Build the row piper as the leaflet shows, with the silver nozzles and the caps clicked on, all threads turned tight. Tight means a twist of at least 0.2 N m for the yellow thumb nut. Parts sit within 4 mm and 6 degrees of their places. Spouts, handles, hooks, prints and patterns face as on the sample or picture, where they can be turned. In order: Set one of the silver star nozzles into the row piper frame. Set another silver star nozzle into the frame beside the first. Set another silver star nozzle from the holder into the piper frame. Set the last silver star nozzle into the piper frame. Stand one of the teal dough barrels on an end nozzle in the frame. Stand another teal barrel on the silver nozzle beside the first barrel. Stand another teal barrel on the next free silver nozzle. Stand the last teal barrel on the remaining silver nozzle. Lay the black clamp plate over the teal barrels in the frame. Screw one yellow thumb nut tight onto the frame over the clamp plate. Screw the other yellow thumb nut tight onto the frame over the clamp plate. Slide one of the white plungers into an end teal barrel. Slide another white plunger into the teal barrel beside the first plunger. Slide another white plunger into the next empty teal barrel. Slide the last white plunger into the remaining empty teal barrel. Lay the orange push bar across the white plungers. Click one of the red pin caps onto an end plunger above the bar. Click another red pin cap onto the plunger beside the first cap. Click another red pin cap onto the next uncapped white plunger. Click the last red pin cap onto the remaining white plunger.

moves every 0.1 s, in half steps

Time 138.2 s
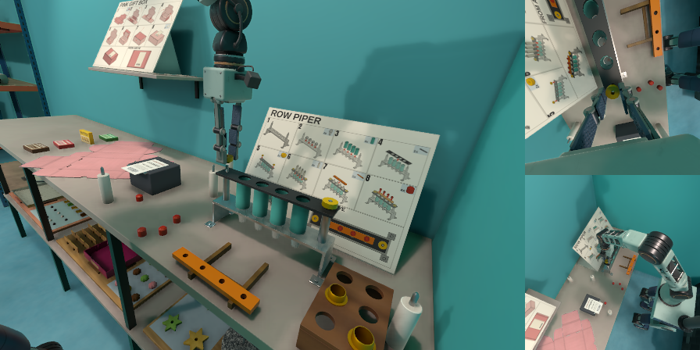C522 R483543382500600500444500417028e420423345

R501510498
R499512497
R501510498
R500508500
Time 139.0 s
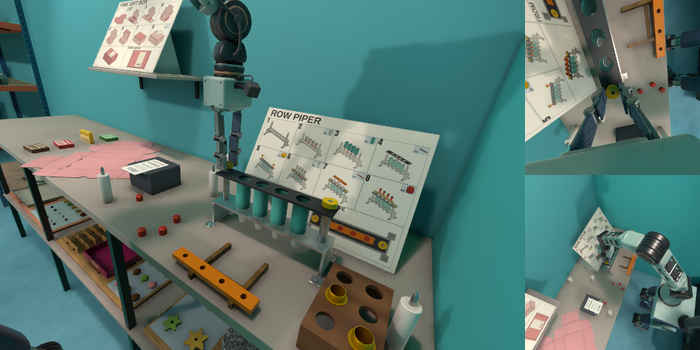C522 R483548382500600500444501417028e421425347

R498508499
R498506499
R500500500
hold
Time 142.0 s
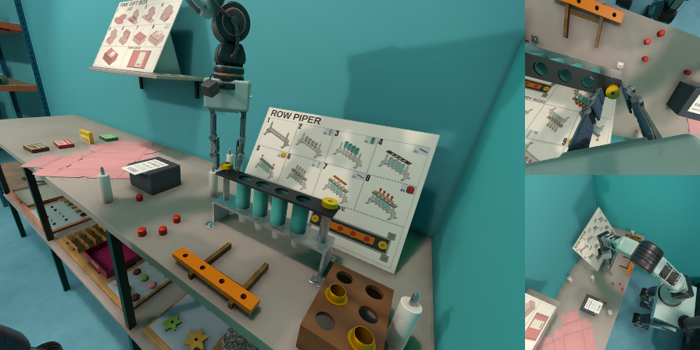C522 R483548382500600500400500494039e416428353

R500500500500396500500
R500500500500394500500
R500498500500394500500
R500500500500396500500
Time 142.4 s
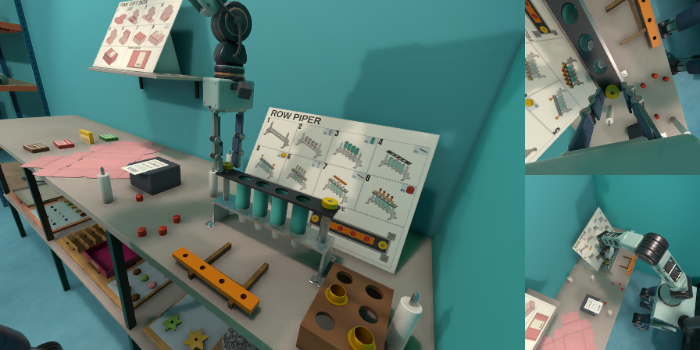C522 R483548382500600500434500425039e421425348

R500500500500398500500
R500500500500396500500
R500500500501396498500
R500500500501398498500
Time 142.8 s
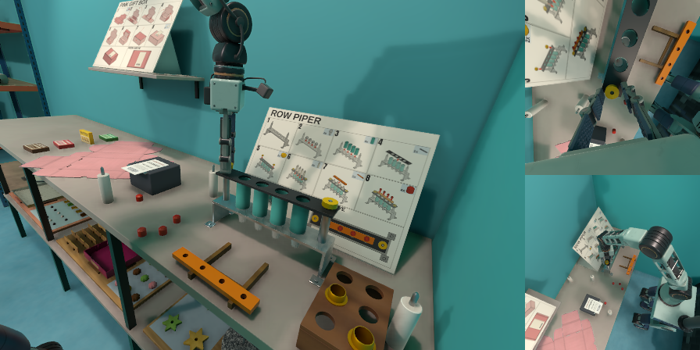C522 R483548382500600500507500400039e425423343

R500500500500398500500
R500500500498396499500
R500500500498398499500
R500500500500396500500
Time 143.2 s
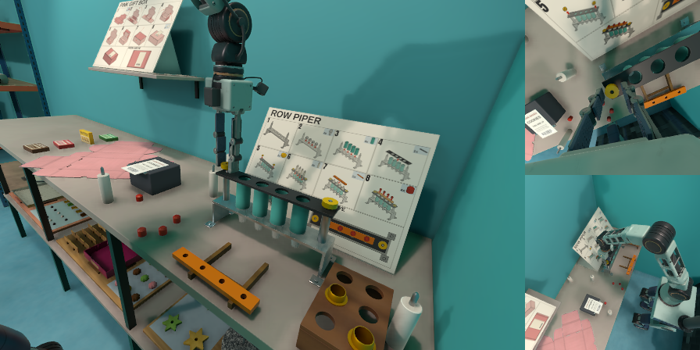C522 R483548382500600500575500434039e429423338

R501500498500398500500e515500485
R501500498500396500500
R500500500500396500500
R500500500500398500500
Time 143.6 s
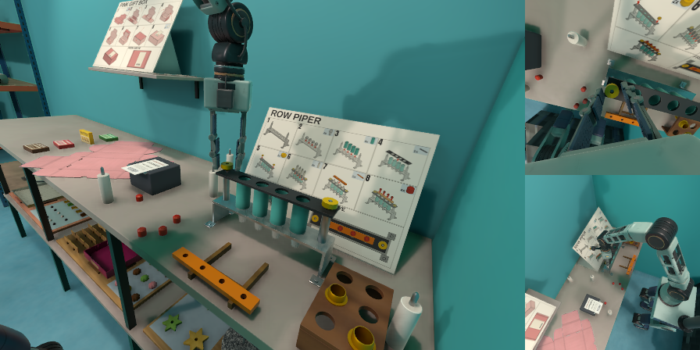C522 R483548382500600500600500507039e433422335

R500500500498396499500
R500500500498396499500
R500500500500396500500
R500500500500398500500
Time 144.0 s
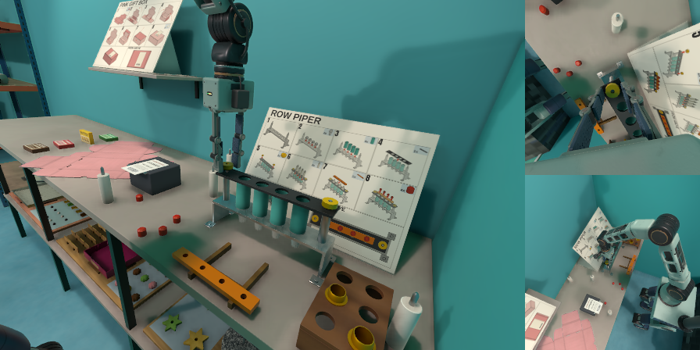C522 R483548382500600500566500576039e437423330

R500500500500398500500
R500500500500396500500
R500500500500396500500
R498502499500396500500
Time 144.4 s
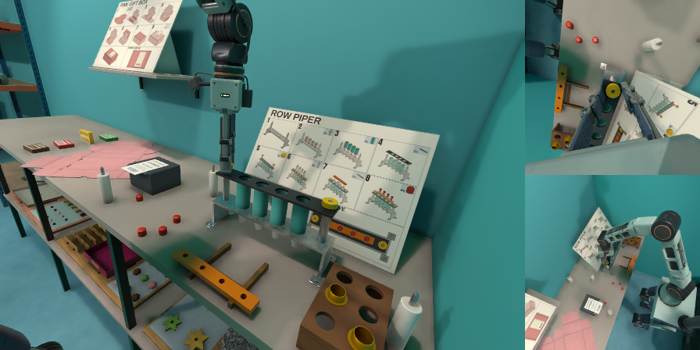C522 R483548382500600500502500600039e441423326

R498502499498398499500
R501500498498408499500
R500500500499432502478
R500500500502490501500
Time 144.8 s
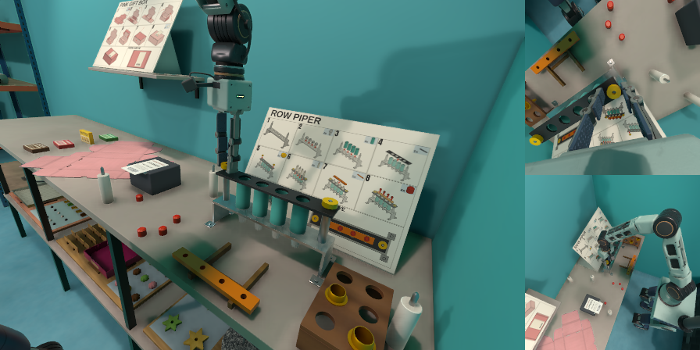C522 R483548382500600500440500580035e446425323

R500500500500546500500
R501500498500582500500
R504500497500600500500
R504498497500604500500
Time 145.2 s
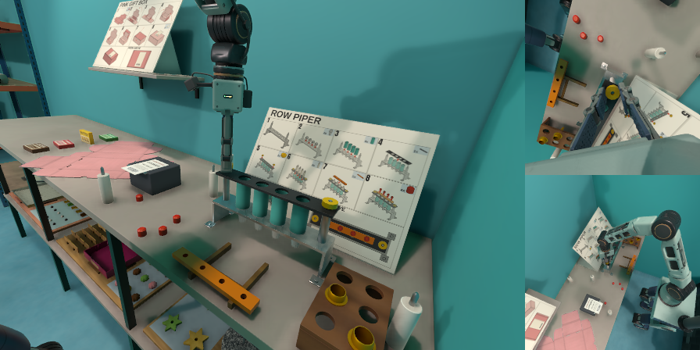C522 R482548383500600500497500600028e443424325

R504498497500606500500
R505498496498606499500
R505498496500606500500
R503498495500606500500
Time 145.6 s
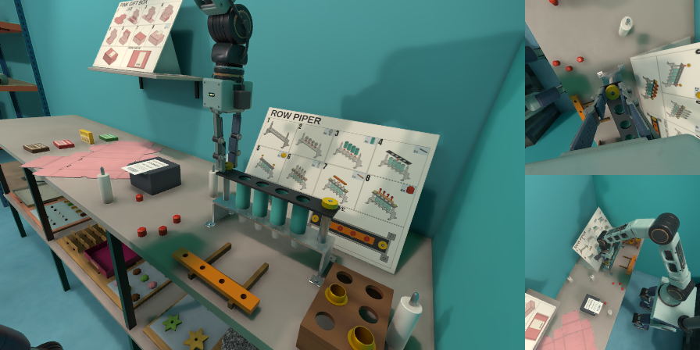C522 R482548383499600501568500574028e439423329

R503498495498606499500
R503498495498608499500
R503498495500608500500
R501498494500606500500
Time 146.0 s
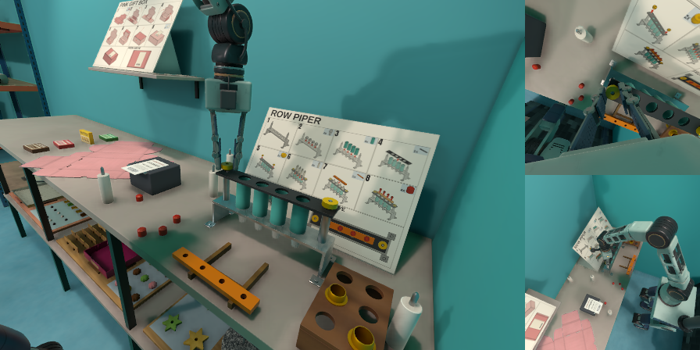C522 R483548383500600501600500503028e434423333

R501498494499606502500
R501498494499608502500e475500525
R500498496499606502500
R498498495499604502500
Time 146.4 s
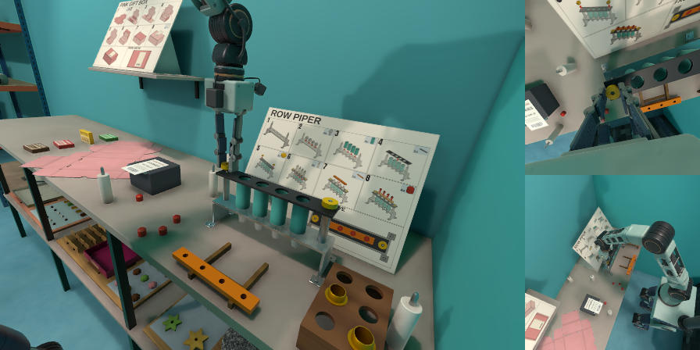C522 R483549383500600501573500431028e430423338

R498498495499606502500
R498498495499608502500
R497498496501608503500
R497498496501606503500
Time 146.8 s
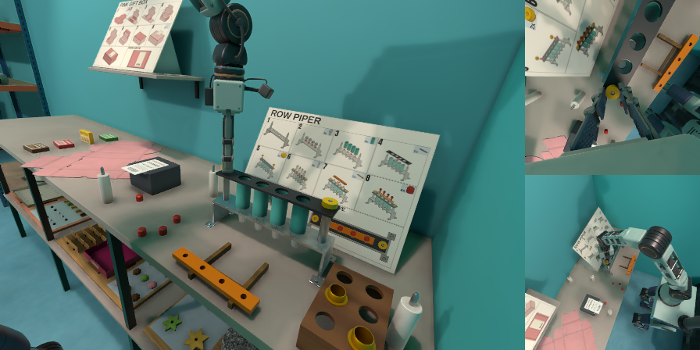C522 R483549382500600500502500400028e426424343

R497498496502604501500
R496498498502606501500
R496498498502606501500
R498498499502608501500
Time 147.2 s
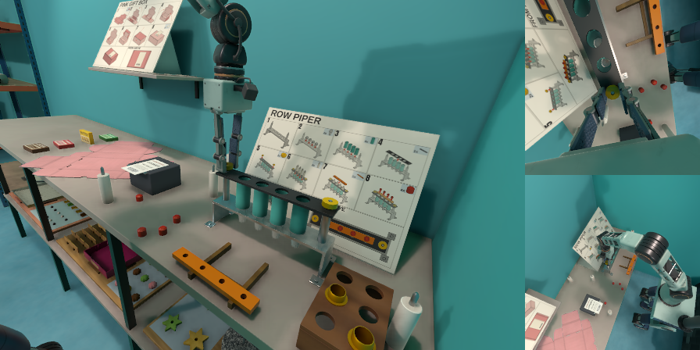C522 R483549382500600500438500421028e421425348

R497498501502606501500
R497498501500606500500
R497498501500606500500
R499498502502604501500
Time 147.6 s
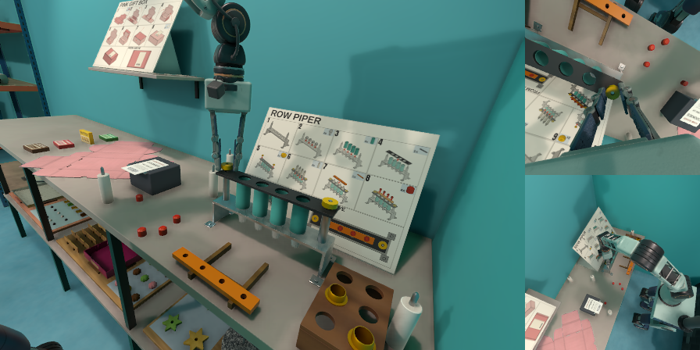C522 R483549382500600500400500499028e417428353

R499498502502604501500
R499498502500604500500e473522533
R499498502499602502500
R501498503502590501500
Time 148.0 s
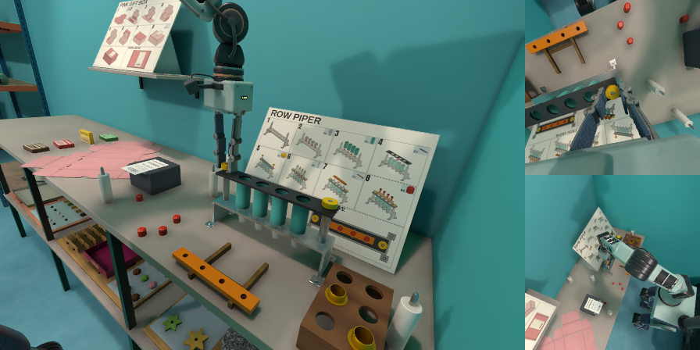C522 R482549382500600500427500569028e411432359

R502498501502572501500
R502498501500544500500
hold
hold
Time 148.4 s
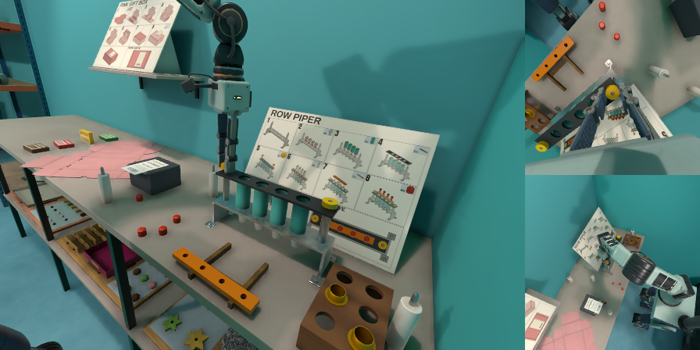C522 R482549382500600500448500586028e409434362

hold
R502498501500468500511
R502498501500436500500
R502498501500412500500
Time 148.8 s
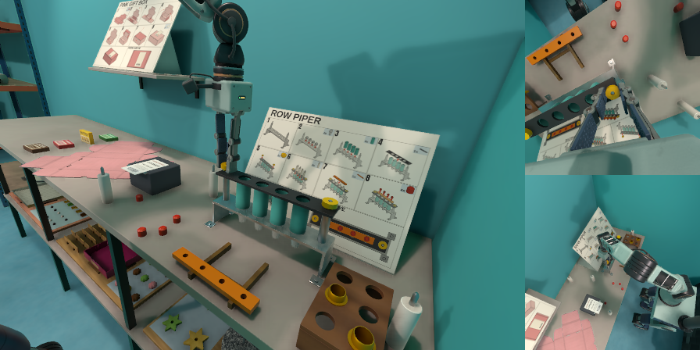C522 R482549382500600499425500566028e410433360

R502498501500400500500
R502498501500394500500
R500498500500394500500
R501500498500396500500
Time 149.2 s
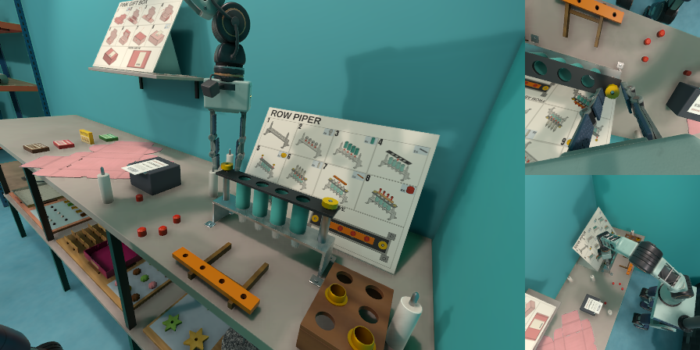C522 R483548382500600500400500493039e416428354

R501500498500398500500
R500500500500396500500
R500500500500398500500
R500500500500396500500
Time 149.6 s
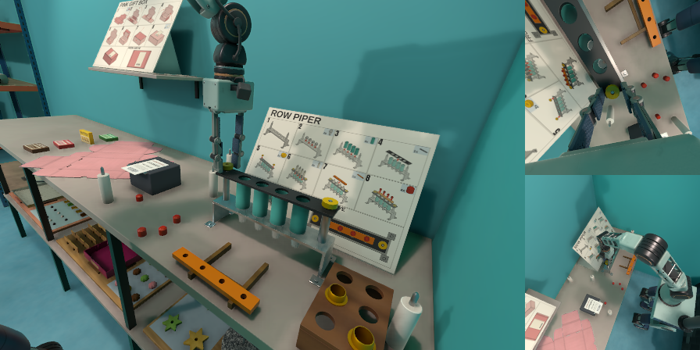C522 R483549382500600500434500425039e421426349

R500500500500396500500
R500498500500396500500
R500500500500398500500
R500500500500396500500
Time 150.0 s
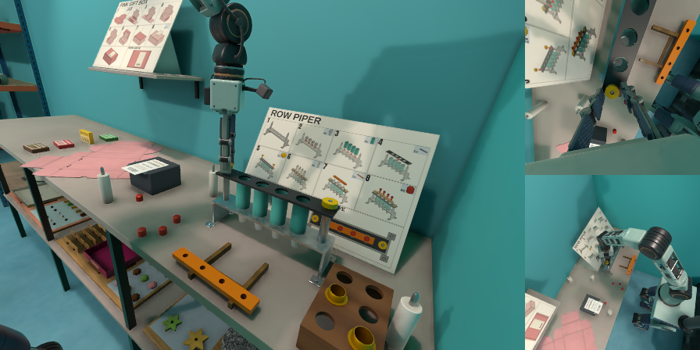C522 R483548382500600500496500400039e425424343

R499500497500396500500
R501500498500396500500
R500500500500394500500
R500500500500396500500
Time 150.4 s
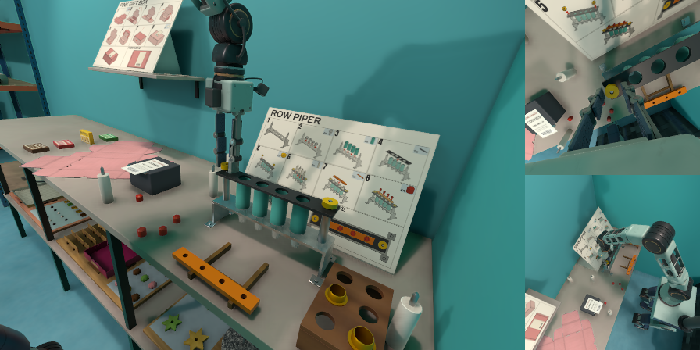C522 R483548382500600500576500435039e430423339

R500500500500398500500
R500500500500398500500
R500500500500398500500
R500500500500398500500
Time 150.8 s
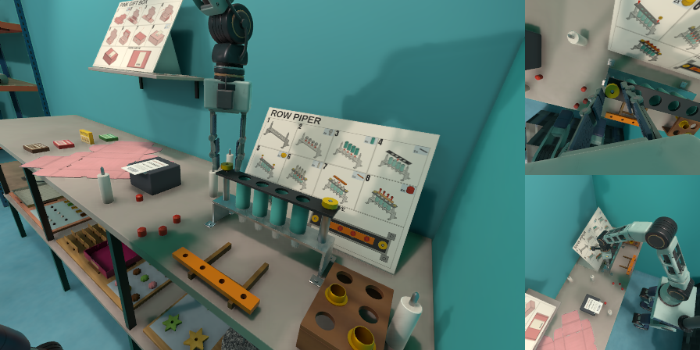C522 R483548382500600500600500497039e434423334

R500500500500396500500
R501500498500396500500
R501500498500394500500
R500500500500396500500
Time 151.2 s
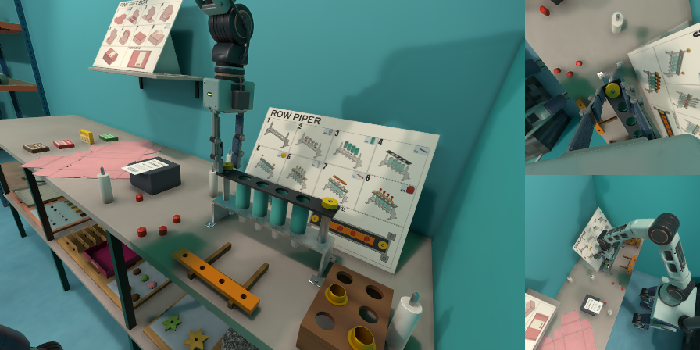C522 R483548382499600500565500576039e438423330

R500500500500396500500
R500500500500396500500e512502486
R500502500500396500500
R500502500500396500500
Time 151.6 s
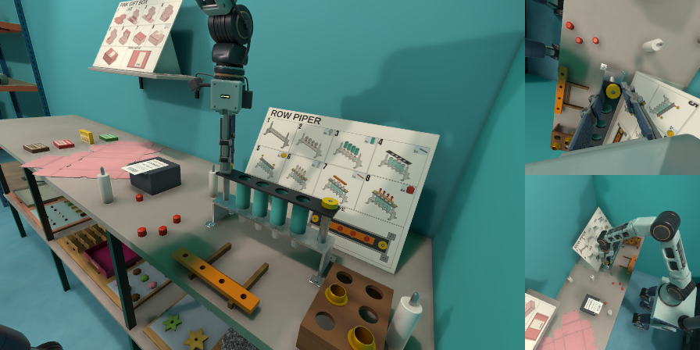C522 R483548382499600500502500600039e442424327

R501500498500400500500
R500498500500410500500
R500500500500430500479
R500502500500486500500
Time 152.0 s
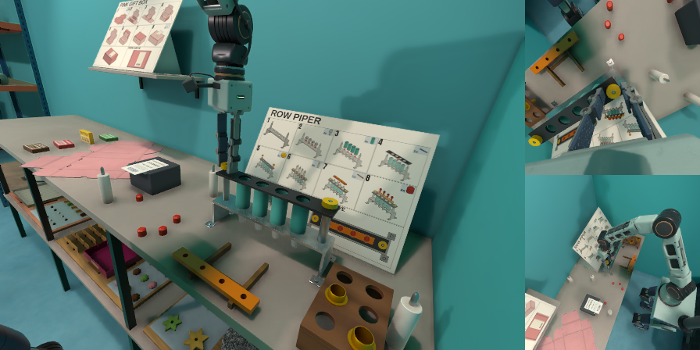C522 R483548382500600500440500580034e446425323

R500502500500546500500
R502500496501582498500
R502500496500600500500
R502500496500608500500
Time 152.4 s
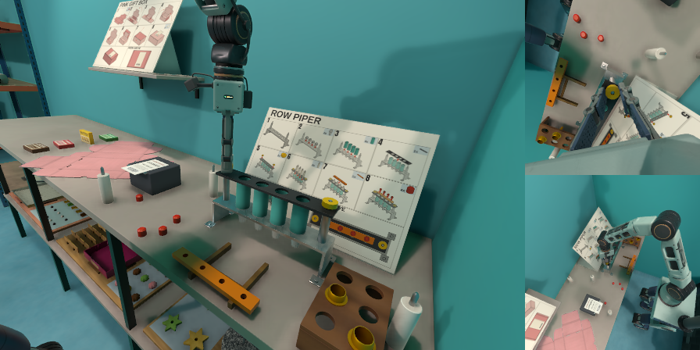C522 R482549383499600500497500600028e443424326

R502500496500608500500
R502500496500606500500
R502500496500608500500
R503500495500608500500
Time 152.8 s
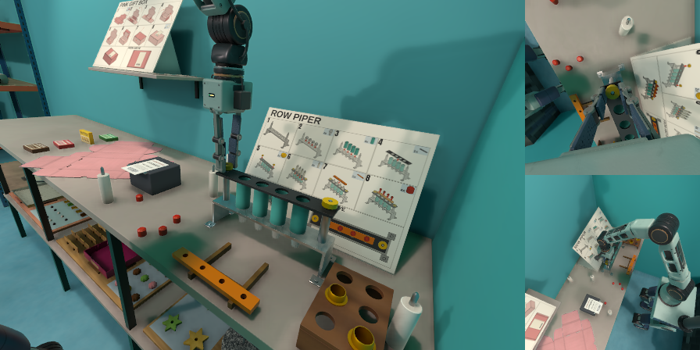C522 R482549383500600500568500574028e438423330

R503498495500608500500
R503498495500608500500
R503498495500606500500
R500498496500606500500
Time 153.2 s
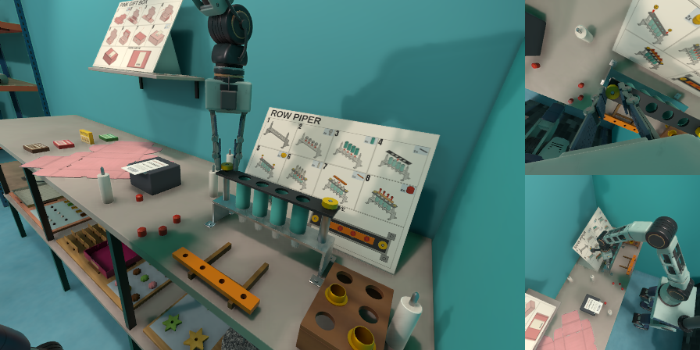C522 R483549383500600501600500503028e434423334

R500498496499608502500
R500498496499606502500
R500498496500606500500
R500498496499608502500
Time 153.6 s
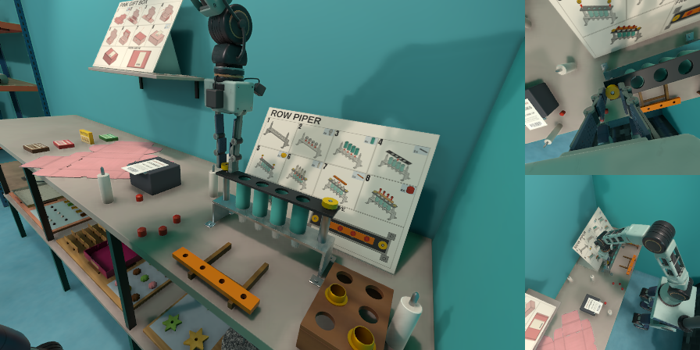C522 R483549383500600500573500432028e430423338

R500498496499608502500
R499498497500608500500
R499498497502608501500
R499498497502606501500e475506525
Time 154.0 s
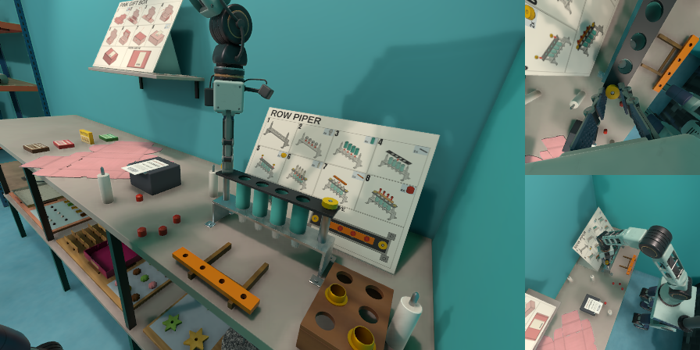C522 R483549382500600500503500400028e426424342

R499498497502608501500
R498498499502608501500
R498498499502606501500
R498498499502606501500
